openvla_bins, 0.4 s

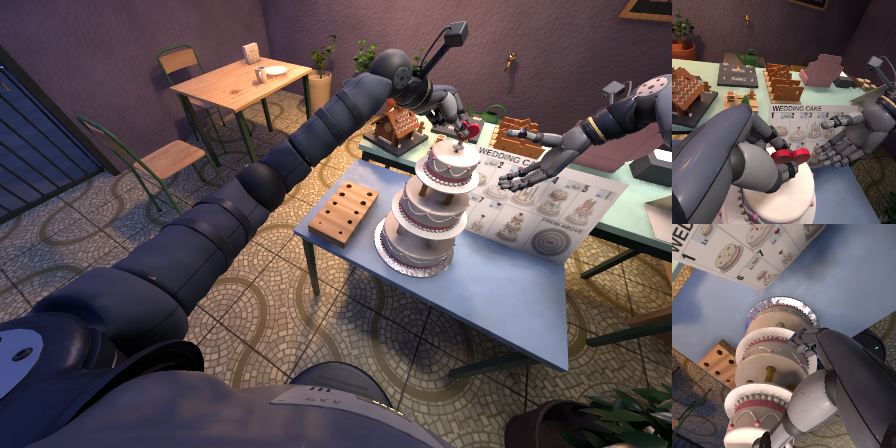R 421 -162 554, -86 -5 52, 35 67 66, 96, tips 15 -20 119, 21 113 120, 4 114 121, -12 114 117, -28 112 97. L 285 -209 498, 68 67 29, -45 70 -55, 0, tips 16 -37 124, 17 -55 126, 6 -44 65, -10 -42 57, -22 -42 52. Base. Head 13 52. Camera 709, 0 -62 -78

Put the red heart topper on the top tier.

128 128 128 128 128 128 255 128 128 128 128 128 128 128 128 128 128 128 128 128 128 128 127 133 134 128 127 127 0 126 136 130 128 121 130 128 128 128 128 128 128 128 128 128 128 128 128 128 128
